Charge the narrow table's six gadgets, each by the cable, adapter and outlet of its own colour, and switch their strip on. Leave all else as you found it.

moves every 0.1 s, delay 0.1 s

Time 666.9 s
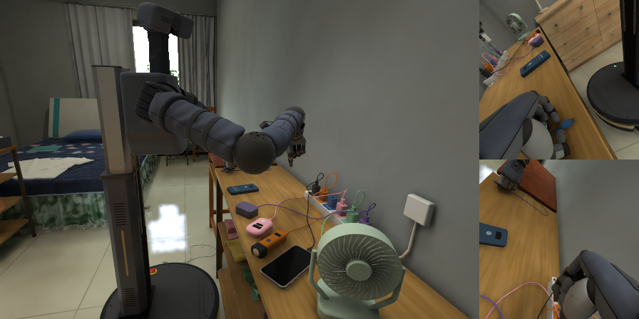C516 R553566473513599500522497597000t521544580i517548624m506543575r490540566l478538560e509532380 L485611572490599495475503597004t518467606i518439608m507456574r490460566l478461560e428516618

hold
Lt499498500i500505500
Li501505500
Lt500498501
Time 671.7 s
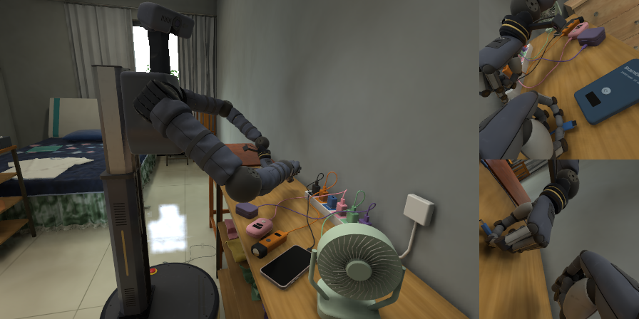C516 R564594506547577542505450586000t521544580i517548624m506543575r490540566l478538560e504557395 L534609519490599493459503591000t518463607i523449608m507455563r490457556l478458551e482523593

L502499499507500503500
L502499499507500502500
L501500500506498500500
L500500501505497498500
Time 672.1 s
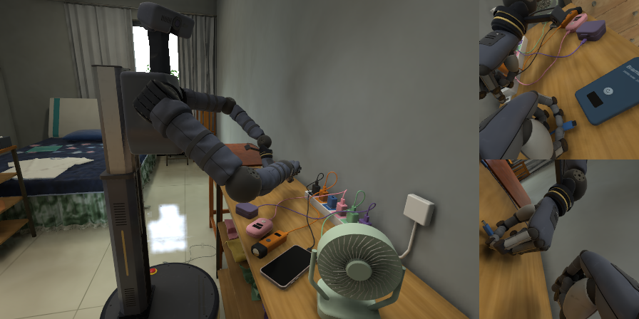C516 R564594505547578542505450586000t521544580i517548624m506543575r490540566l478538560e504557395 L535609519487599502458493591000t518463607i523449608m507455563r490457556l478458551e487518590

L500499501504496496500
L500499501503495495500
L499500501502495494500e501487500
L499500501502495494500e500491500
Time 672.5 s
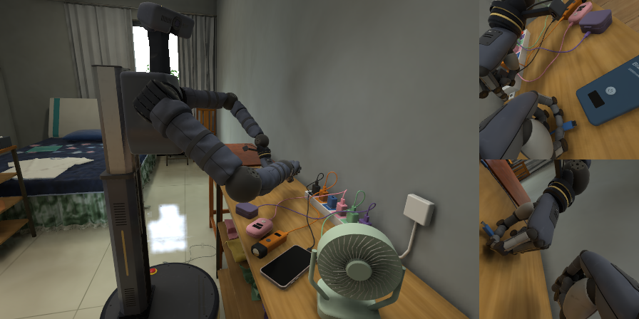C516 R564594505547577542505450586000t521544580i517548624m506543575r490540566l478538560e504557395 L535609520492600506453491588000t518463607i523449608m507455563r490457556l478458551e488513589

L499499501502495495500e500493501
L499499500502495495500
L498500500502496495500
L499500500502496494500
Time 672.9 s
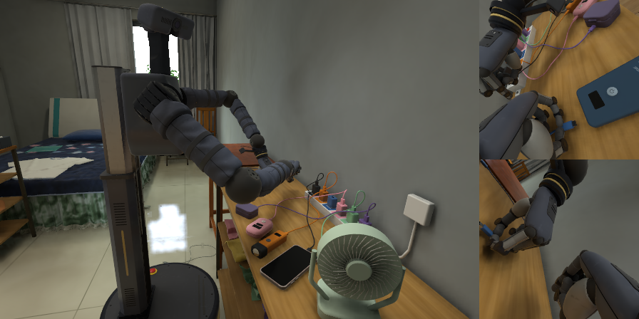C516 R564594506547577542505450586000t521544580i517548624m506543575r490540566l478538560e504558395 L535609520500600509446493584000t518463607i523449608m507455563r490457556l478458551e488510589

L499500501502495494500
L500500501503494494500
L500499501503495495500
L500499500502496495500
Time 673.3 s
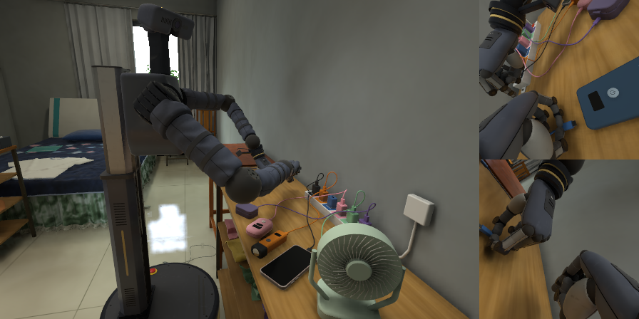C516 R564594506547578542505450586000t521544580i517548624m506543575r490540566l478538560e504558395 L535609520507599513439494579000t518463607i523449608m507455563r490457556l478458551e484516593

hold
L500500500500499499500
hold
hold
Rl502496501
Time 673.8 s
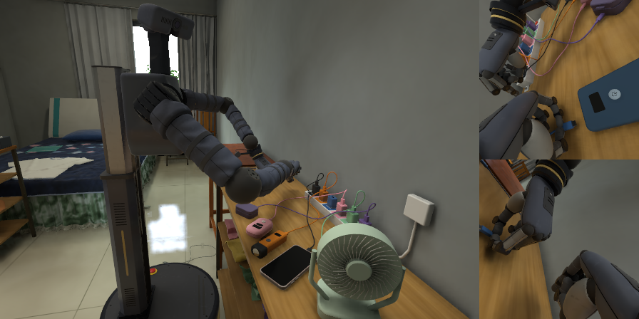C516 R564594505547577542505450586000t521544580i517548624m506543575r490540566l478538560e504558395 L535609520511598514437496577000t518463607i523449608m507455563r490457556l478458551e483519594

hold
hold
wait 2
L500500500
hold
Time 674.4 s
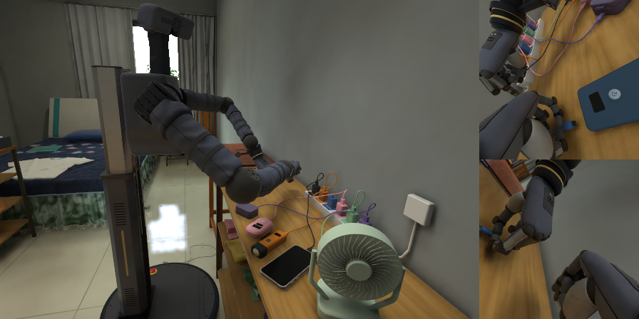C516 R564594505547577542505450586000t521544580i517548624m506543575r490540566l479535561e504558395 L535609520511598514437496577000t518463607i523449608m507455563r490457556l478458551e483519594

hold
hold
R492493488502502503500
R483485476503505507500 L499501499
R477481468504507509500
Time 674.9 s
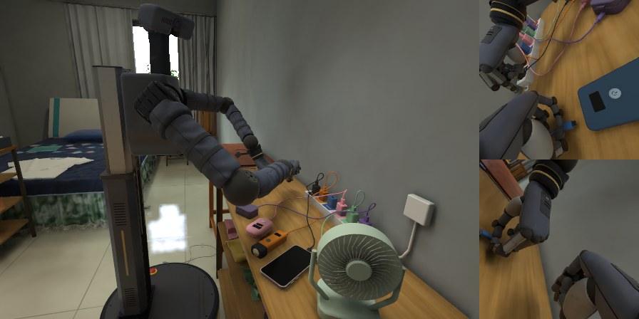C516 R560591501545579542511448585000t521544580i517548624m506543575r490540566l479535561e499560390 L535609520510598514437496577000t518463607i523449608m507455563r490457556l478458551e483520594

R475481467504508510500 L498500498
R472485472504508512500 L498500499
R469489480505509513500 L497500499
R467494487505510513500 L497500500
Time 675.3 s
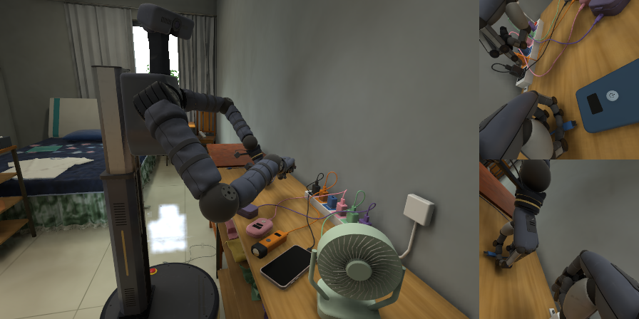C516 R548585489536583543530446579000t521544580i517548624m506543575r490540566l479535561e486565380 L534609520511598514437496577000t518463607i523449608m507455563r490457556l478458551e482520594

R467498492505510513500 L497500500
R467499496505510513500 L498500499
R467500496505510513500
R467500495505510513500
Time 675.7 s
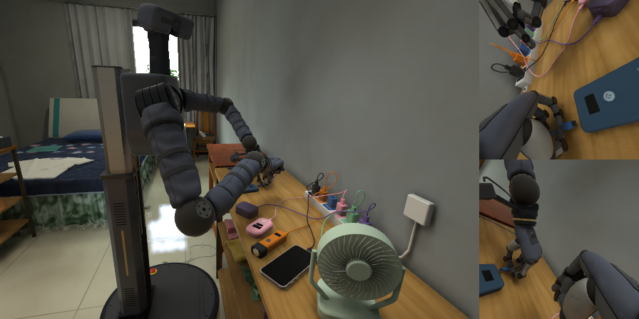C516 R534584486526586544551449569000t521544580i517548624m506543575r490540566l479535561e472573379 L533609520511598514437496577000t518463607i523449608m507455563r490457556l478458551e482521594

R467501496505509513500
R467502501505509513500
R469505508505509512500e463518519
R472510518505509512500
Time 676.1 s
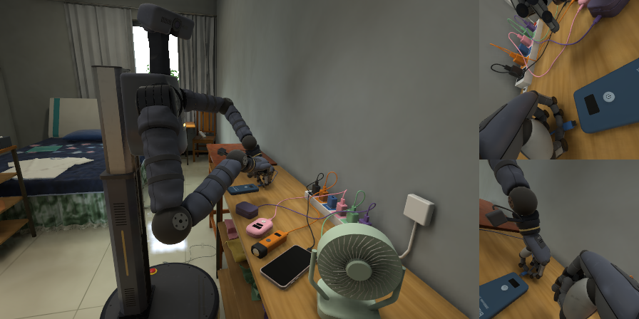C516 R521585485517586547567454558000t521544580i517548624m506543575r490540566l479535561e461578381 L533609519511598514437496577000t518463607i523449608m507455563r490457556l478458551e482521594

R475514527504508511500
R478516533504507510500
R481517535503507509500
R482519534503506508500
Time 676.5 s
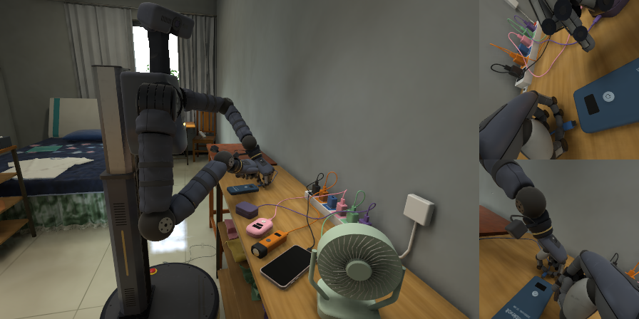C516 R510591497509585551580463547000t521544580i517548624m506543575r490540566l479535561e446587396 L533609519511598514437496577000t518463607i523449608m507455563r490457556l478458551e482520594

R484519529503505507500e480507529
R490520518502503504500e489502513
R497520507e494500501
R500516501e496499497
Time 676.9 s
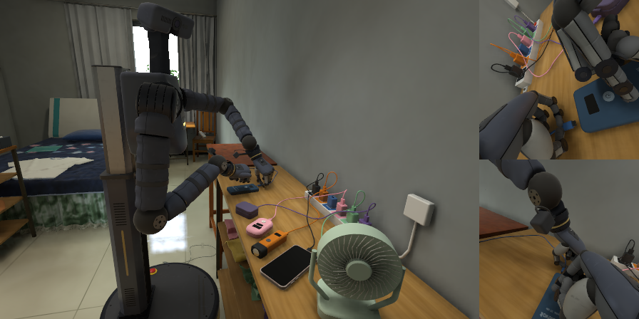C516 R505599507506584553586469540000t521544580i517548624m506543575r490540566l479535561e438591408 L533609520511598514437496577000t518463607i523449608m507455563r490457556l478458551e482520594

R500512499e498499497 L500500500
R500509499
R500508500
R500511500499500501500
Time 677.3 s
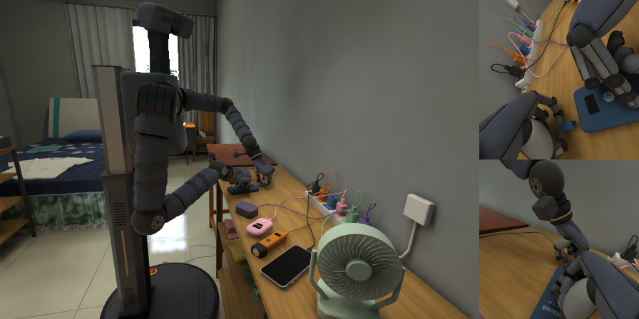C516 R505603507506584554586468540000t521544580i517547624m506543575r490540566l479535561e436590407 L533609519511598514437496577000t518463607i523449608m507455563r490457556l478458551e482520594

R500515500
R500517500
R500518500
L501501501500500500500
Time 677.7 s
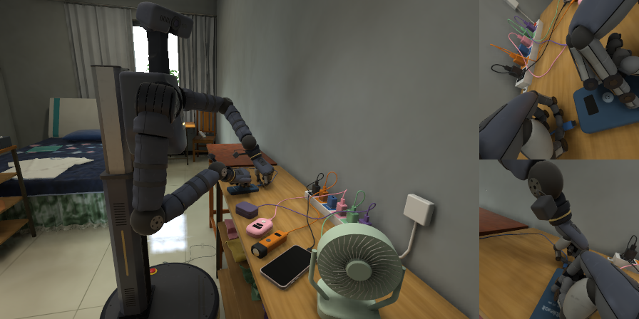C516 R505603507507583556585466540000t521544580i517546624m506543575r490540566l479535561e436590407 L533609519511598514437496577000t518463607i523449608m507455563r490457556l478458551e482520594

R501518500
hold
L502500500
R500518500
hold
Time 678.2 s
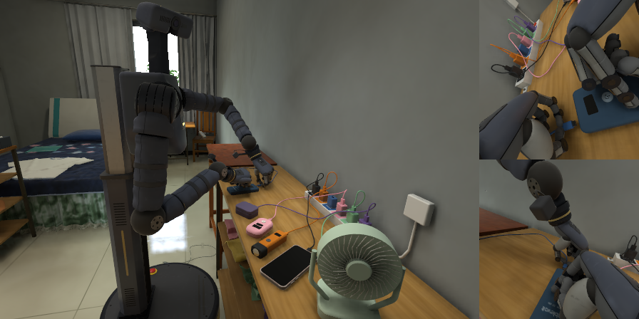C516 R505603508507583556585466540000t521544580i518545624m506543575r490540566l479535561e437590407 L533609519511598514437496577000t518463607i523449608m507455563r490457556l478458551e482521594

hold
hold
L502501501
L503501502
hold
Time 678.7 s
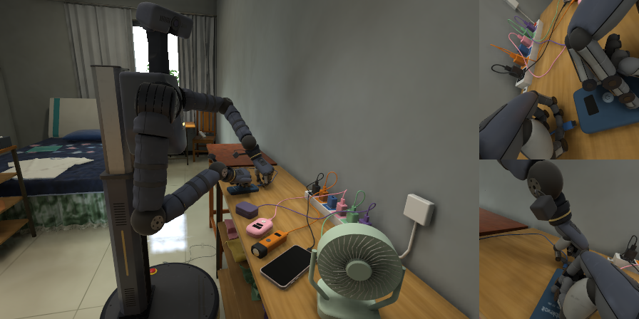C516 R506603508507583556585466540000t521544580i518545623m506543575r490540566l479535561e437590407 L533609519511598514437496577000t518463607i523449608m507455563r490457556l478458551e482520594

L502501501
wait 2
L498501499
L496502497
L496501498
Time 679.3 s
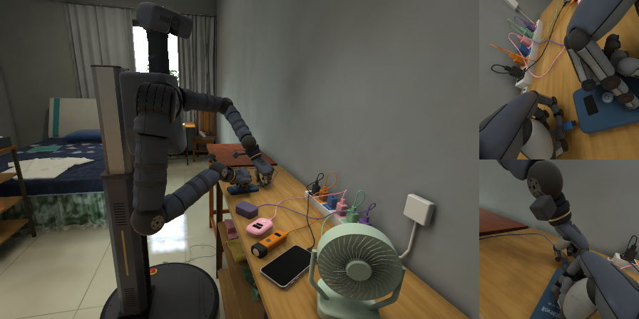C516 R506603508507583556585466540000t521544580i518545623m506543575r490540566l479535561e437590407 L532609519511598514437496577000t518463607i523449608m507455563r490457556l478458551e482521594

L498501499
L499501500
L499501500
L499501499
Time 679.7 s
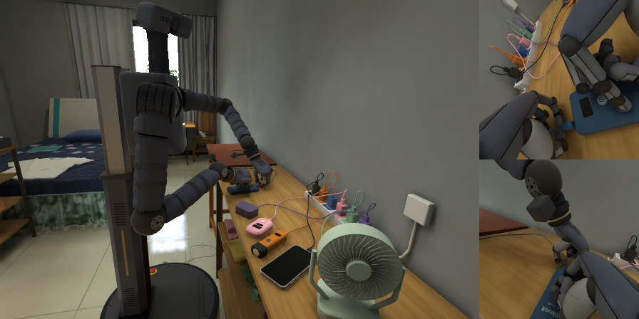C516 R506603508507583556585466540000t521544580i518545623m506543575r490540566l479535561e437590407 L531609518511598514437496577000t518463607i523449608m507455563r490457556l478458551e482522595

L498501499t501491495
L497501499t501490495i498508495
L497501499t501488494i498509494
Lt502487493i499511493
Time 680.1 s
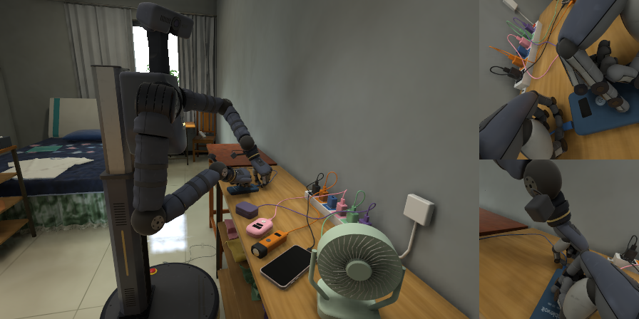C516 R506603508507583556585466540000t521544580i518544623m506543575r490540566l479535561e437590407 L530609518511598514437496577000t516463607i521449608m507455563r490457556l478458551e481522595

Lt503486492i501513491
Lt504484490i502514489
hold
hold
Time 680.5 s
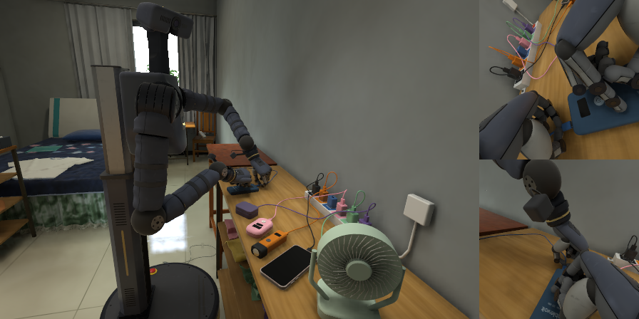C516 R506603508507583556585466540000t521544580i518545623m506543575r490540566l479535561e437590407 L530609518511598514437496577000t515462607i519449609m507455563r490457556l478458551e481522595

L499501498
L498500498
L497501498
L497501498
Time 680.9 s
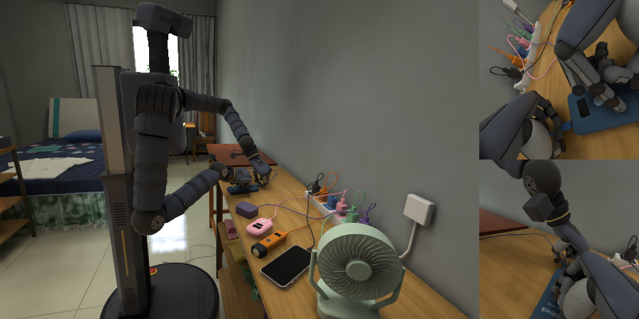C516 R506603508507583556585466540000t521544580i518544623m506543575r490540566l479535561e437590407 L530609518511598514437496577000t515462607i519448609m507455563r490457556l478458551e481522595

hold
hold
L497501497
hold
